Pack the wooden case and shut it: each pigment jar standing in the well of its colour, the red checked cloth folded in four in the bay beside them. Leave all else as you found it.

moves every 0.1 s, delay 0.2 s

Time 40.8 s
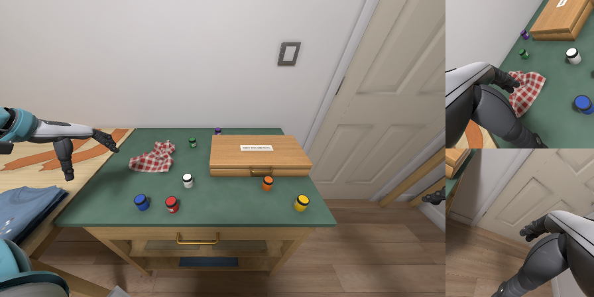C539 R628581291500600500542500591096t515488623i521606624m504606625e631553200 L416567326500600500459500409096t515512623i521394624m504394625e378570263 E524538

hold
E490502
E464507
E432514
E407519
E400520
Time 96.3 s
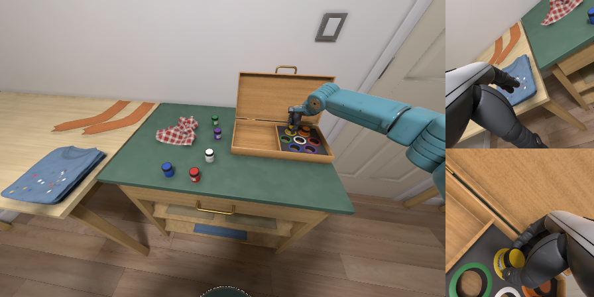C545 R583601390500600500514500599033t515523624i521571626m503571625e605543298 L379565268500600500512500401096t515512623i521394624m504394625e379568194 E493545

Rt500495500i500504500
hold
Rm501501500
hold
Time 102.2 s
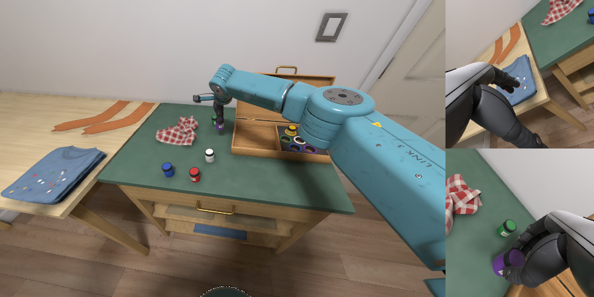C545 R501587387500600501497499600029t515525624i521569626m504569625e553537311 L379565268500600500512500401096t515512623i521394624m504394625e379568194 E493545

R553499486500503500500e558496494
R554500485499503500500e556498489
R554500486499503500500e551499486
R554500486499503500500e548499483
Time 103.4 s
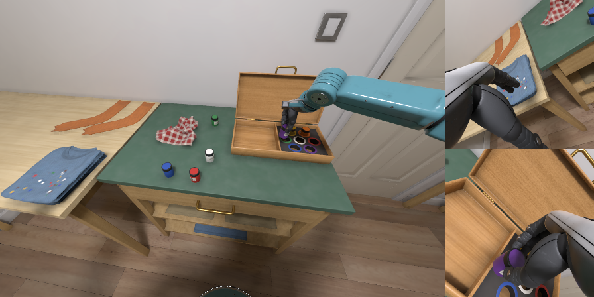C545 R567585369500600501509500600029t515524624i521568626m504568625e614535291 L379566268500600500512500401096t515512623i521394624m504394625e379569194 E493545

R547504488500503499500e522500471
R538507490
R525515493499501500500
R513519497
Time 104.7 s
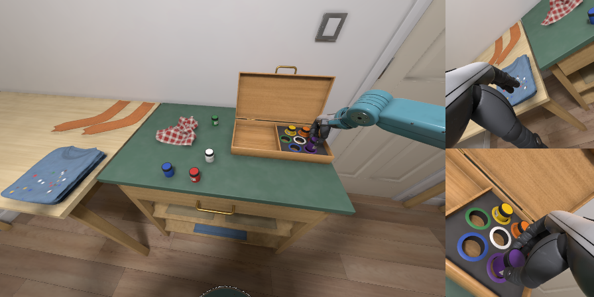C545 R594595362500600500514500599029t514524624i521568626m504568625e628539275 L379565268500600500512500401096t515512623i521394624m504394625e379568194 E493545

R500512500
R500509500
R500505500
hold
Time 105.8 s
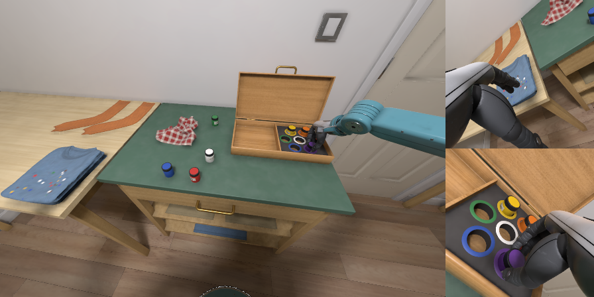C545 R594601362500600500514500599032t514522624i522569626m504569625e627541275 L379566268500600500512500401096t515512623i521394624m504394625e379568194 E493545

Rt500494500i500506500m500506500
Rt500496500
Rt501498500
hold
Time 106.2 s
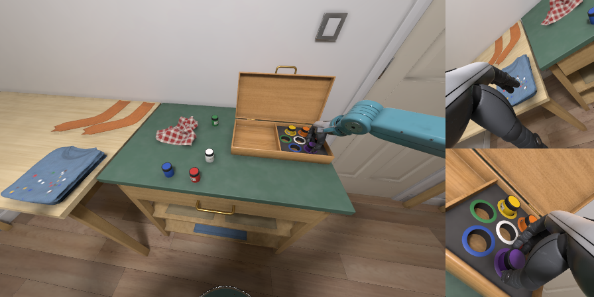C545 R594602362500600500514500599041t514518624i522574626m504574625e627541275 L379565268500600500512500401096t515512623i521394624m504394625e379568194 E493545

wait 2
R500489500
R498478500
R490473499
R479475498500499500500t500498500i500502500m500502500
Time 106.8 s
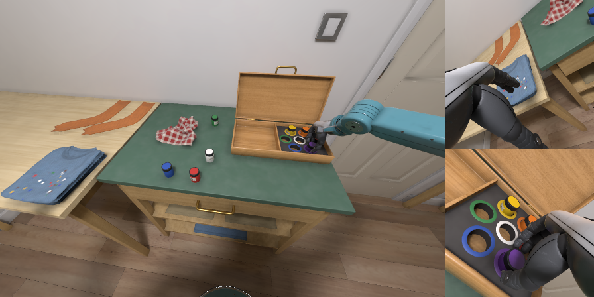C545 R594600362500600500514500599044t515518624i522576626m504576625e627540275 L379565268500600500512500401096t515512623i521394624m504394625e379568194 E493545

R464483498500498500500t500495500i500505500m500505500e491491514
R452493497500498500500
R446498496500498499500
R444499495500497500500
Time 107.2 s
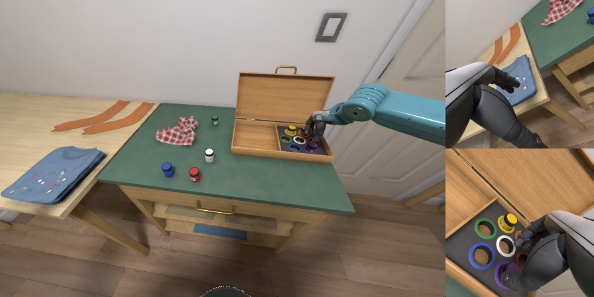C545 R585590361500600500512500599048t515516624i522579626m504578625e626537278 L379565268500600500512500401096t515512623i521394624m504394625e379568195 E493545

R444500495500497500500
R444500495499497500500e473496527
R444500496500497500500e468495528
R444500496500497500500e465497527
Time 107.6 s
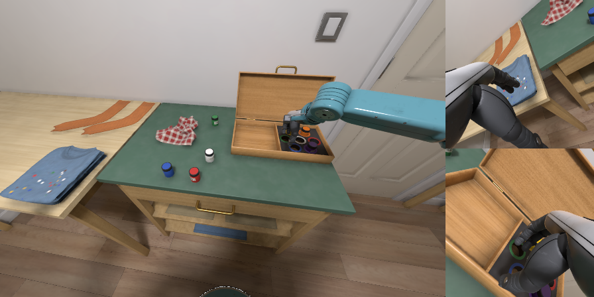C545 R561589359500600500509500600053t515513624i522581626m504581625e617536288 L379565268500600500512500401096t515512623i521394624m504394625e379568195 E493545

R444500495e463499525
R444500495500498501500e459500524
R443500495500497501500e459500521
R444500496500497500500e456500519
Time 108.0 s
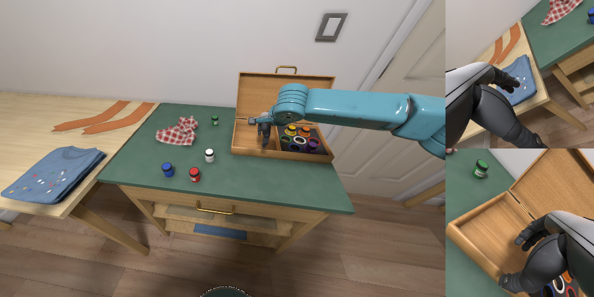C545 R537590358500600500505500600053t515513624i522581626m504581625e602535300 L379565268500600500512500401096t515512623i521394624m504394625e379568194 E493545

R444499496500497500500e453500516
R444499495500497500500e451500513
R445501495500497500500e453501509
R450503496501497500500e455503506
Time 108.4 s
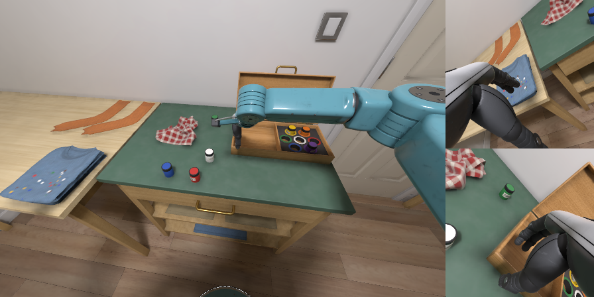C545 R513589356500600500501500600054t515513624i522581626m504581625e583535308 L379565268500600500512500401096t515512623i521394624m504394625e379568194 E493545

R461506497e465505502
R474508497500499501500e478505500
R487506499500499501500
R496503500
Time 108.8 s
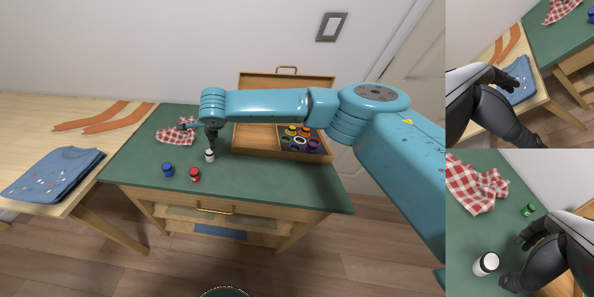C545 R492591354501600500497500600054t515513624i522581626m504581625e564536311 L379565268500600500512500401096t515512623i521394624m504394625e379568194 E493545

hold
hold
R501506500
R501513500
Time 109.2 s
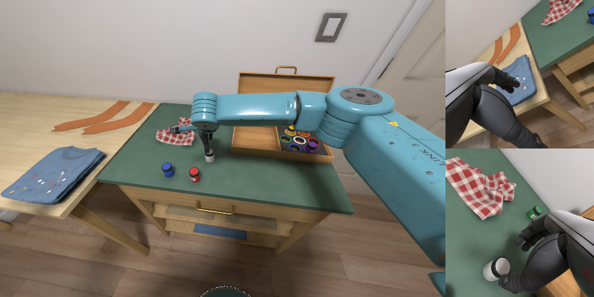C545 R489592354500600500496500600054t515513624i522581626m504581625e561537311 L379566268500600500512500401096t515512623i521394624m504394625e379569194 E493545

R501518500
R501520500
R500519499
R500516499
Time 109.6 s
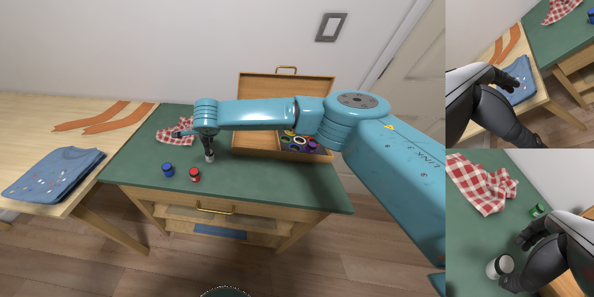C545 R489597354500600500496500600054t515513624i522581626m504581625e561540311 L379566268500600500512500401096t515512623i521394624m504394625e379569194 E493545

R500508500
R500503500
hold
Rt500507500i499494500m500495500
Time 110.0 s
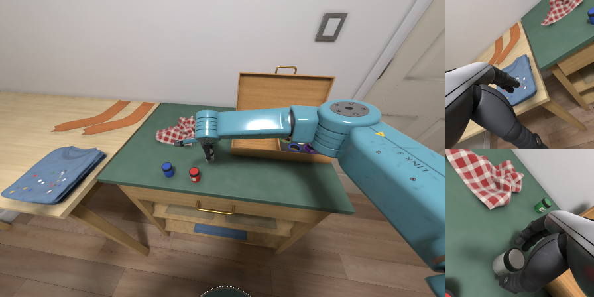C545 R489603353500600500496500600054t515513624i522581626m504581625e561544311 L379566268500600500512500401096t515512623i521394624m504394625e379569194 E493545

Rt500513500i499489500m500489500
Rt500513500i500488500m500488500
Rt500511500i500488500m500488500
Rt500502499i500496499m500499500
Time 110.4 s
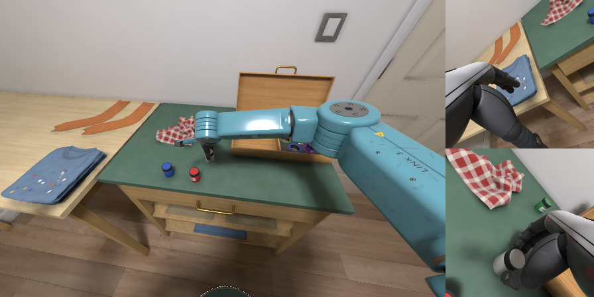C545 R489604353500600500496500600038t515521625i521574626m504574625e561544311 L379566268500600500512500401096t515512623i521394624m504394625e379569194 E493545

Rt501507498i500495498m500500499
Rt501513496i500493497m501499498
hold
Rt501510498m500497500
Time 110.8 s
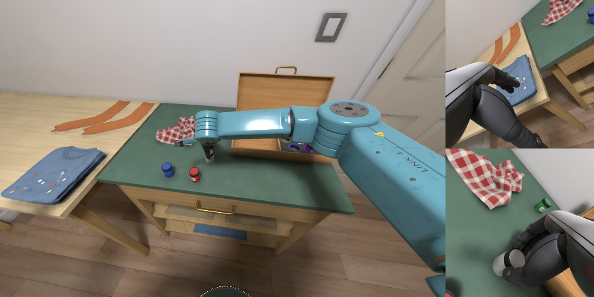C545 R489604353500600500496500600030t515525624i521569625m504570625e561544311 L379566268500600500512500401096t515512623i521394624m504394625e379569194 E493545

hold
Rm500496499
Ri499492499
hold
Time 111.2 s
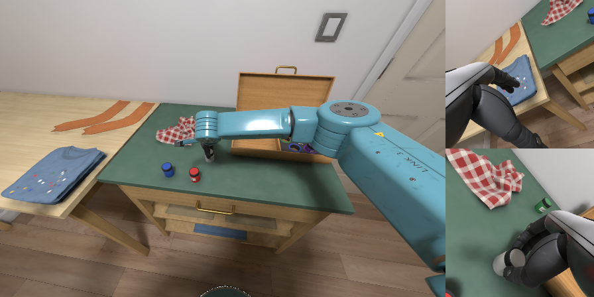C545 R489604354500600500496500600029t515525624i522569625m504570625e561544311 L379566268500600500512500401096t515512623i521394624m504394625e379569194 E493545

hold
R500489500
R501477500
R502466500e504479501
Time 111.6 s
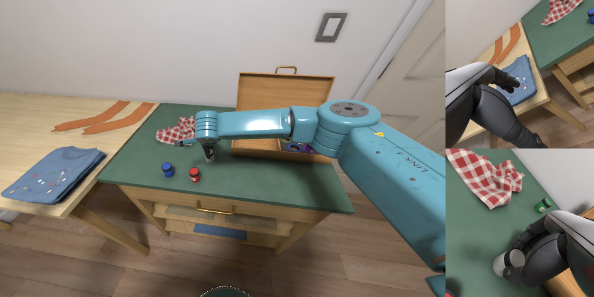C545 R489603353500600500496500600029t515525624i521569626m504569625e561544311 L379566268500600500512500401096t515512623i521394624m504394625e379568194 E493545

R505462501t502512497i500491498e507476500
R516468504500501500500
R529478507500502500500
R542489510500502500500i499491498
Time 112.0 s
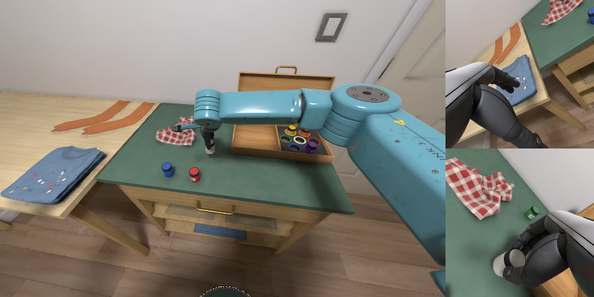C545 R491589354500600500497500600029t515525624i521569626m504569625e563536311 L379565268500600500512500401096t515512623i521394624m504394625e379569194 E493545

R549496512500502500500
R553500512500503500500e544498491
R554500512500503499500e541497489
R554500512499503499500e539499487
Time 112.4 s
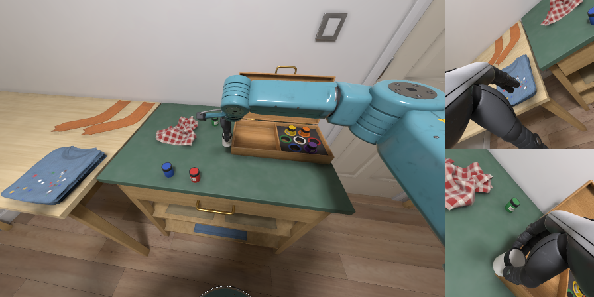C545 R509585358499600500500500600029t516525624i521569626m504569625e577534310 L379566268500600500512500401096t515512623i521394624m504394625e379569194 E493545

R554500513499503500500e537500485
R554500513500503500500
R554499512500503500500
R553500512500503500500
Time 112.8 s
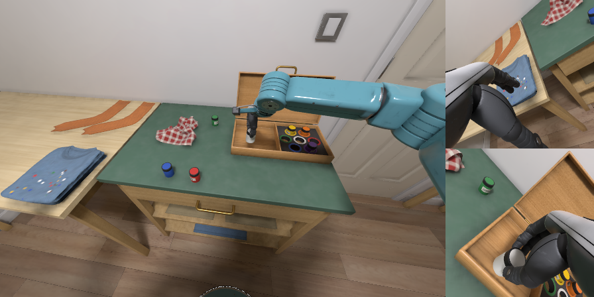C545 R533585363500600500504500600029t516525624i521569626m504569625e594533304 L379565268500600500512500401096t515512623i521394624m504394625e379569194 E493545

R553500513500503500500
R554500513500503499500e524499482
R554500512
R554499512500503500500
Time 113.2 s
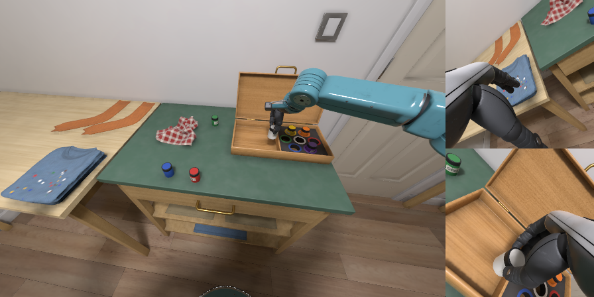C545 R556585369500600500509500600029t516525624i521569626m504569625e608535296 L379566268500600500512500401096t515512623i521394624m504394625e379569194 E493545

R553500512500503500500
R547503511501502500500
R539508509500502500500
R526514506
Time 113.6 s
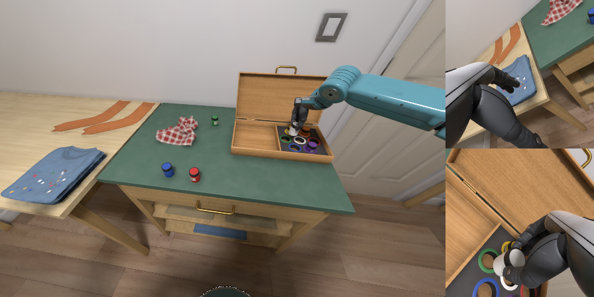C545 R578585374500600500512500599029t516525624i521569626m504569625e616536289 L379565268500600500512500401096t515512623i521394624m504394625e379569194 E493545

R513519503
R504519501e500504500
R501516500e500502500
R500509500
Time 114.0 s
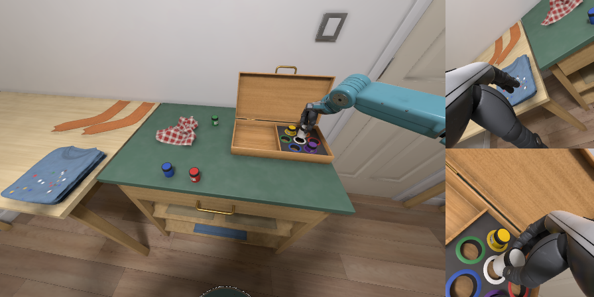C545 R588592376500600499513501599029t516525624i521569626m504569625e618538287 L379565268500600500512500401096t515512623i521394624m504394625e379568194 E493545

hold
hold
hold
R500503500
R500507500
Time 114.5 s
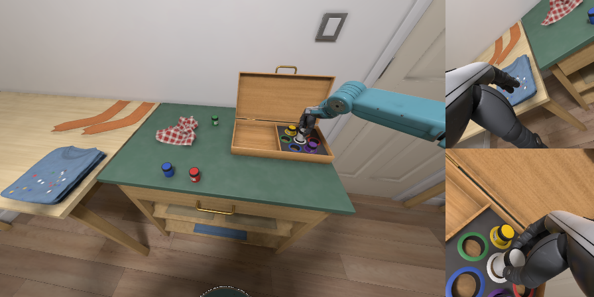C545 R588595376500600500514500599029t516525624i521569626m504569625e618539287 L379565268500600500512500401096t515512623i521394624m504394625e379568194 E493545

R500510499
R500511499
R500511500
R500509500
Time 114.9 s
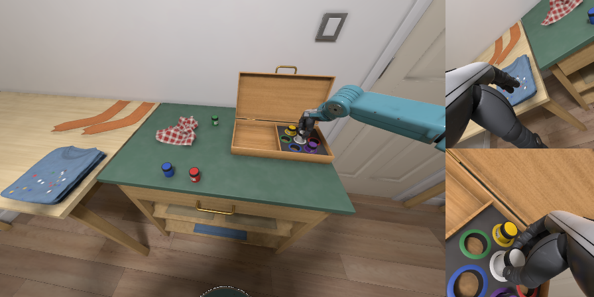C545 R588598376500600500513500599029t516525624i521569626m504569625e618540287 L379565268500600500512500401096t515512623i521394624m504394625e379568194 E493545

R500505500
hold
hold
Rt500509498i500493498m500498499
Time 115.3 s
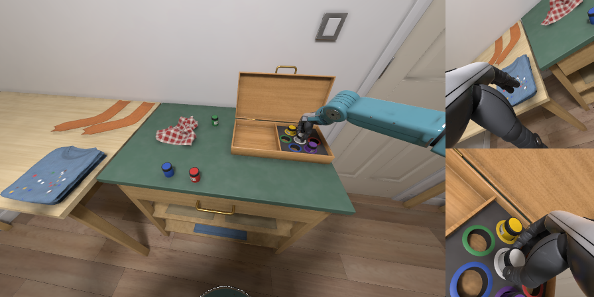C545 R588601376500600500514500599029t516525624i521569626m504569625e618541287 L379565268500600500512500401096t515512623i521394624m504394625e379568194 E493545

Rt500503500i500498500m500499500
Rt500499500i500501500m500501500
Rt500499500i500502500m500501500
Rt500499500i500502500m500502500
Rt500498500i500502500m500503500
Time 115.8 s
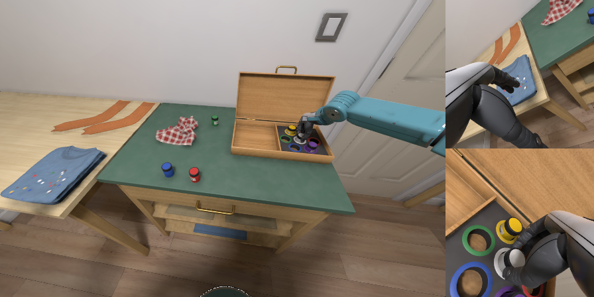C545 R588601376500600500514500599032t515524624i521570626m504570625e618541287 L379565268500600500512500401096t515512623i521394624m504394625e379568194 E493545

Rt500495500i500506500m500506500
Rt500495500m500504500
Ri500503500
Rm500501500
Rt500499500
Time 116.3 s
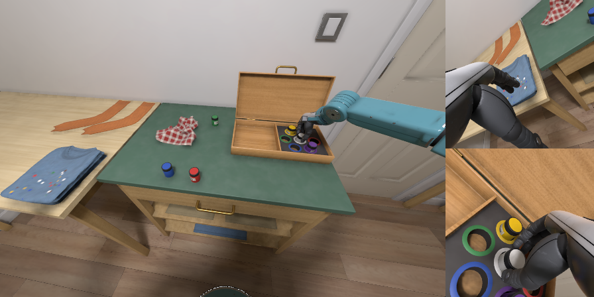C545 R588601376500600500514500599041t515519624i522576626m504575625e618541287 L379565268500600500512500401096t515512623i521394624m504394625e379568194 E493545

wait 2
R499490500
R498480500
R492475497
R483476493t500497500i500502500m500502500
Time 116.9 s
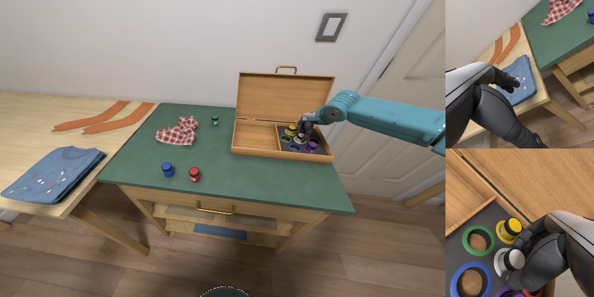C545 R588600376500600500513500599044t515518624i522576626m504576625e618541287 L379565268500600500512500401096t515512623i521394624m504394625e379568194 E493545

R471483488500499500500t500495500i500505500m500505500
R461491484500498500500t500495500e495493505
R455497481500498500500
R452499480500498500500
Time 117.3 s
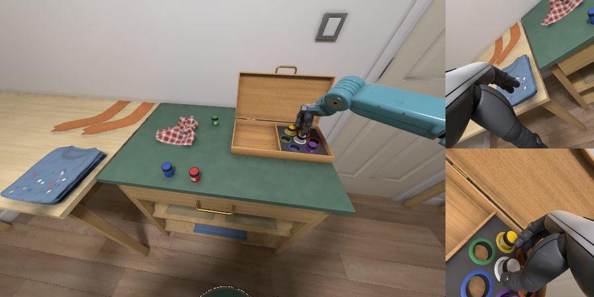C545 R581590373500600500513500599048t515515624i522578626m504578625e618538287 L379565268500600500512500401096t515512623i521394624m504394625e379568194 E493545

R451501479499497500500
R451500480
R451499480500498500500e480496517
R451500480500498500500e478495517
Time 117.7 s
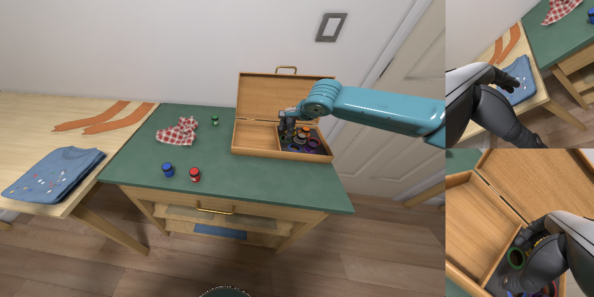C545 R561590365500600500510500600054t515513624i522581626m504581625e614537291 L379566268500600500512500401096t515512623i521394624m504394625e379568194 E493545

R451500480500497500500e475498518
R451500480e472499518
R451500480499498500500e469499518
R451499480499497500500e466499517
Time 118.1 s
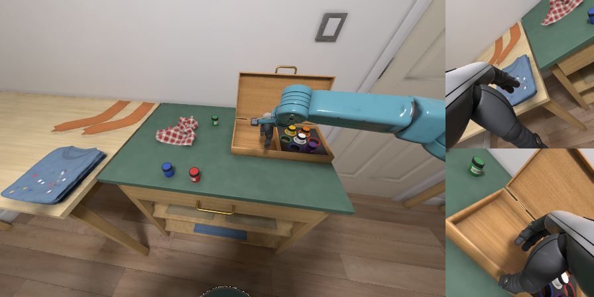C545 R540590356500600500506500600054t515512624i522581626m504581625e604536299 L379565268500600500512500401096t515512623i521394624m504394625e379568194 E493545

R451500479500497500500e464500516
R451500479e460500515
R451500480500498500500e458500513
R451499480500497501500e457500510
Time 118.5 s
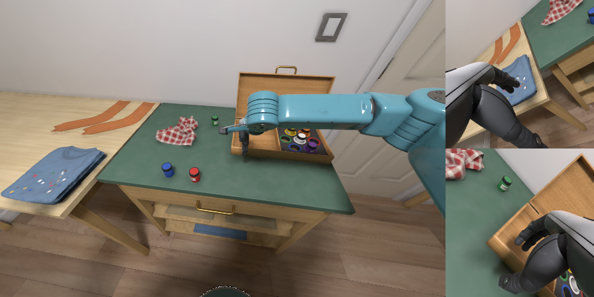C545 R519590347500600500503500600054t515512624i522581626m504581625e590536306 L379565268500600500512500401096t515512623i521394624m504394625e379568194 E493545

R451499480e456500507
R452500479500498500500e454501504
R454502480500498500500e455502502
R457504482500498500500e459503499
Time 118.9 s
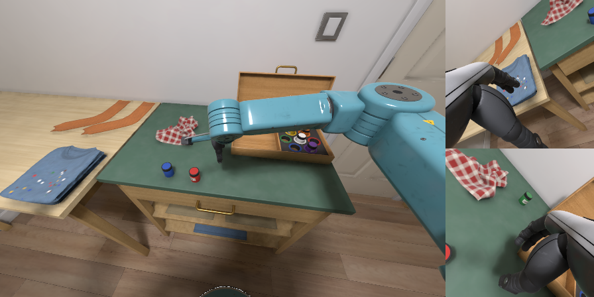C545 R498589339500600500500500600054t515512624i522581626m504581625e571535311 L379565268500600500512500401096t515512623i521394624m504394625e379568194 E493545

R467507487500498500500e468504498
R478507491
R490506495
R497502499
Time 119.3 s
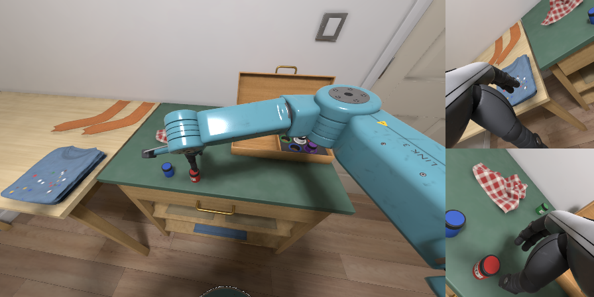C545 R480591331500600500497500600054t515512624i522581626m504581625e554537311 L379565268500600500512500401096t515512623i521394624m504394625e379568194 E493545

hold
hold
R500506500
R500512500
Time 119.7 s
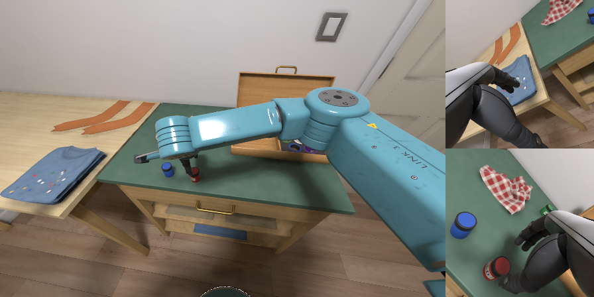C545 R477592330500600500497500600054t515512624i522581626m504581625e551538311 L379565268500600500512500401096t515512623i521394624m504394625e379568194 E493545

R500518500
R501521500
R501519500
R500515500
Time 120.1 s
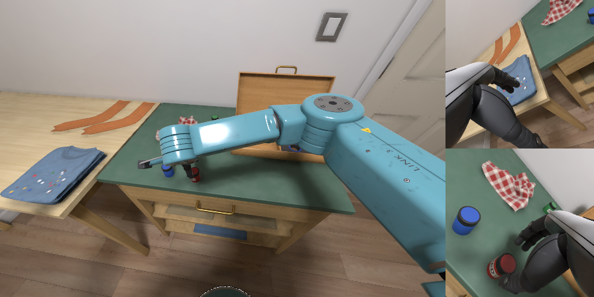C545 R477598330500600500497500600054t515512624i522581626m504581625e551540310 L379565268500600500512500401096t515512623i521394624m504394625e379568194 E493545

R500508500
hold
hold
Rt500504500i500497500m500498500
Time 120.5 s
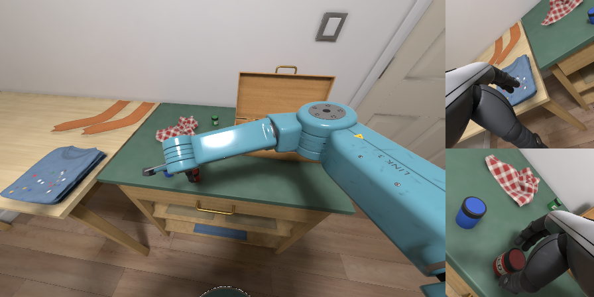C545 R477603330500600500497500600054t515512624i522581626m504581625e551544310 L379565268500600500512500401096t515512623i521394624m504394625e379568194 E493545

Rt500510500i500492500m500492500
Rt500513500i500488500m500488500
Rt500511500i500487500m500488500
Rt500509500i500494500m500490500
Rt500498500m500498500
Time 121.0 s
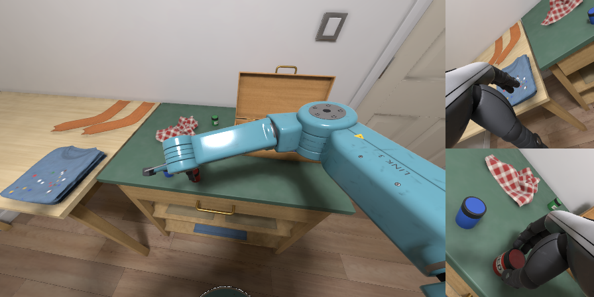C545 R477603330500600500497500600034t515523624i522572626m504572625e551544310 L379565268500600500512500401096t515512623i521394624m504394625e379568194 E493545

Rt501504499i499496499
Rt501509498i499492498m500499499
Rt501514497i499491498m500498499
Rm500497499
Rt501514497i500489498m500495499
